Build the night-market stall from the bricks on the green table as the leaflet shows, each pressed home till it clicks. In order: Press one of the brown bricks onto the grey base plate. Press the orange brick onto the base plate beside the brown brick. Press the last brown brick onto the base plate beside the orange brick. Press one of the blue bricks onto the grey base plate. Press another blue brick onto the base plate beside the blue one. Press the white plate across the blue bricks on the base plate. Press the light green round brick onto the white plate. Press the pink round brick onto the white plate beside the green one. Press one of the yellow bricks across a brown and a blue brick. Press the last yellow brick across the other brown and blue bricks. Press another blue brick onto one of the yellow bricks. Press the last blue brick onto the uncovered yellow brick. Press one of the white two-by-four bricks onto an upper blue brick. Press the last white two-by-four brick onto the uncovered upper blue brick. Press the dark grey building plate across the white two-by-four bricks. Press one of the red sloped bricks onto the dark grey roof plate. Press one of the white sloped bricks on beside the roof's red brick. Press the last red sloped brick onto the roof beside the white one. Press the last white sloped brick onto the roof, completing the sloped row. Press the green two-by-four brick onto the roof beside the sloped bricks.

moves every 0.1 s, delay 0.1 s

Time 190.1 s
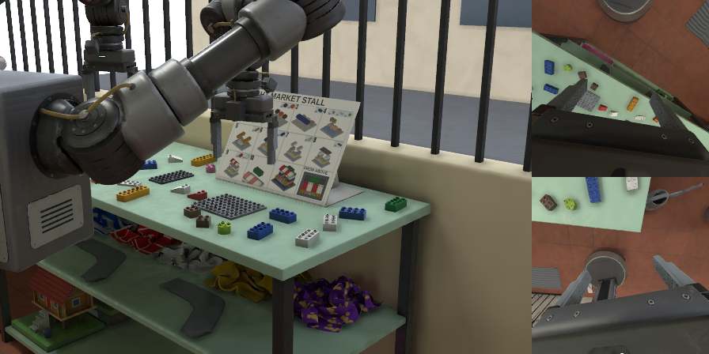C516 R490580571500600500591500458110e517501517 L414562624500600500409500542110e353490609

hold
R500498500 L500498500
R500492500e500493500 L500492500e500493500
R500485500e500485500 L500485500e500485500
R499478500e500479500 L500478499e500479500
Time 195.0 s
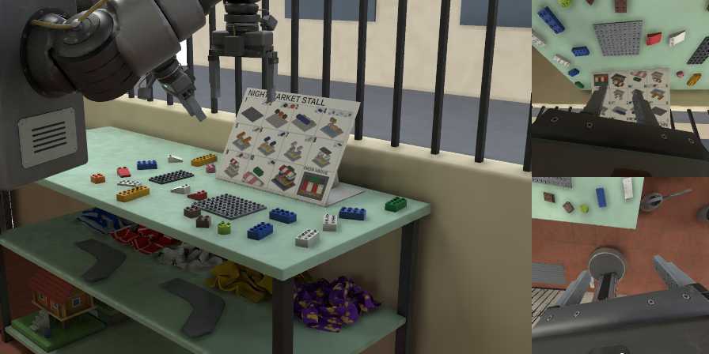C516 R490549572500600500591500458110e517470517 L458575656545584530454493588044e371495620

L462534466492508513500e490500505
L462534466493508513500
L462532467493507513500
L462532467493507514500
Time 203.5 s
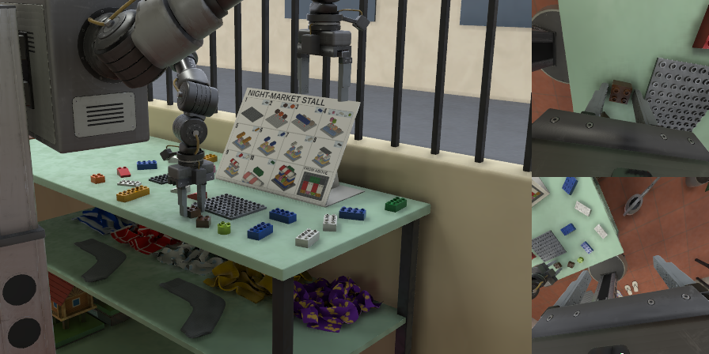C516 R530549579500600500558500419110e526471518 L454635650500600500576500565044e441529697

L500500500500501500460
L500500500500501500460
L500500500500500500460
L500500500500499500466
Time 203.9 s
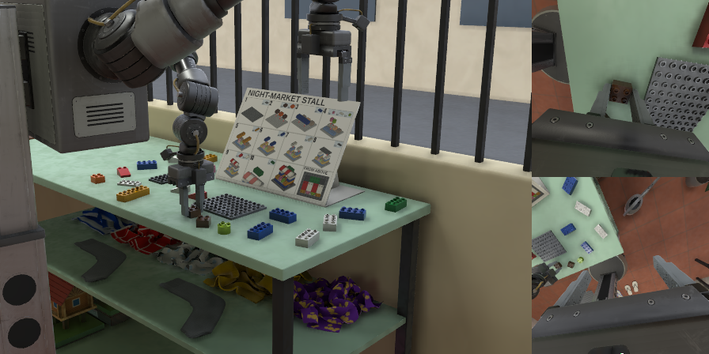C516 R530549579500600500558500419110e526471518 L454635650500600500576500564032e442529697

L500498500
L500489501
L501480502
L504472507
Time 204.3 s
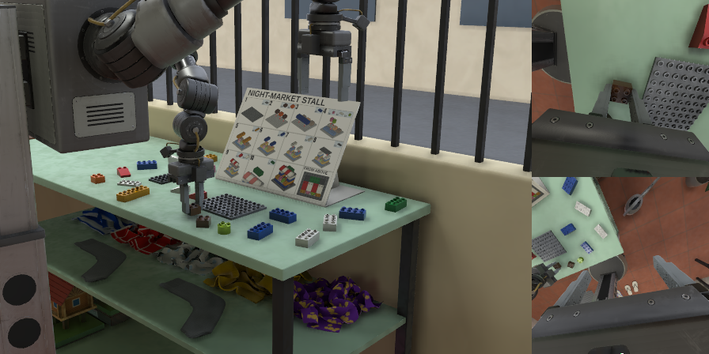C516 R530549579500600500558500419110e526471518 L455632650500600500576500565031e441528697

L509470514500499500500
L516480525500498500500
L522492535500498500500e485487515
L526500542500497500500e487493512
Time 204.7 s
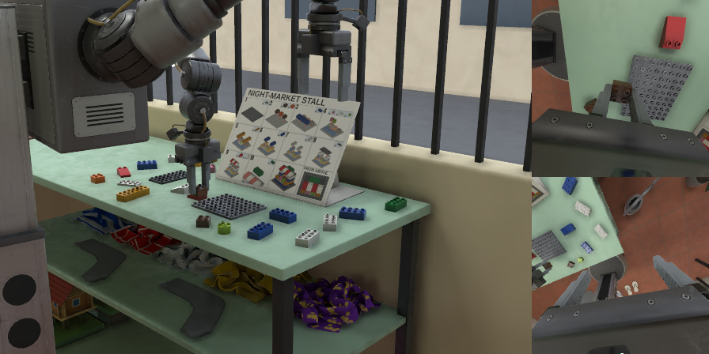C516 R530549579500600500558500419110e526471518 L460622658500600500575500566031e438518701

L529503545500497500500e488496512
L528506543500497499500e492503507
L523509536500497499500e495506505
L514513523
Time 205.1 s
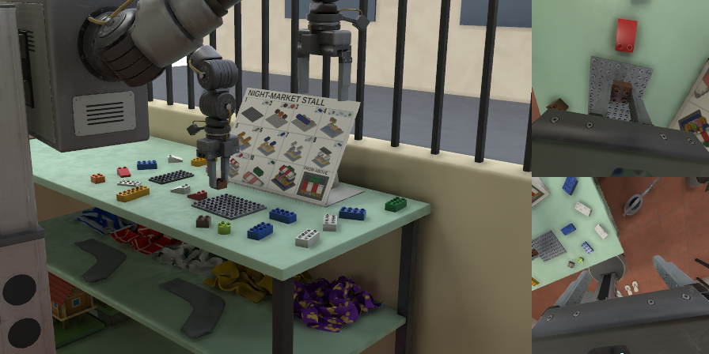C516 R530549579500600500558500419110e526470518 L471624676500600500572500570031e433517706

L507514511
L501511503e501513501
hold
hold
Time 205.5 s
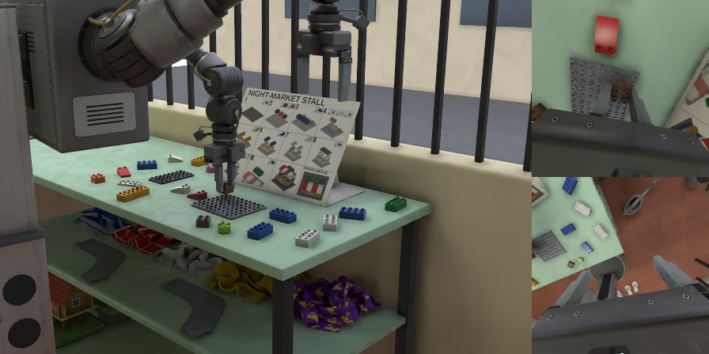C516 R530549579500600500558500419110e526471518 L474629681500600500571500570031e433521706

L500500500
hold
L500504499
L500507499
L500507499
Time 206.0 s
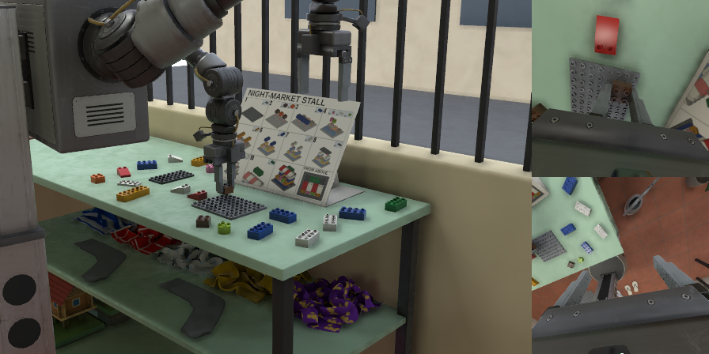C516 R530549579500600500558500419110e526471518 L474630680500600500571500570031e433522706

L500505500
L500504500
L500504500
L500507500
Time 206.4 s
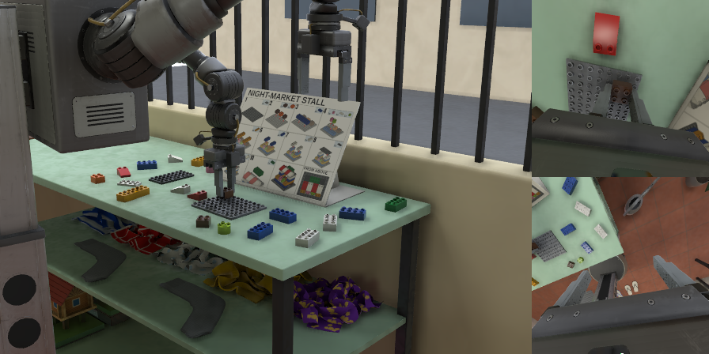C516 R530549579500600500558500419110e526471518 L474632680500600500571500570031e433524706

L500510500
L500513500
L499514500e500514499
Le499515500
